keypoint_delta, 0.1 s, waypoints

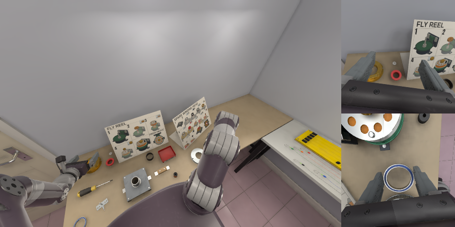R 347 834 480, 15 98 11, 51 1 -86, 64. L -467 611 293, -17 47 87, 98 1 18, 94. Base. Camera 883, 0 69 72, 100 0 0

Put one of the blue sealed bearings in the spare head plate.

R420465461482501487501500528 L500500500500500500500500500 B501500500
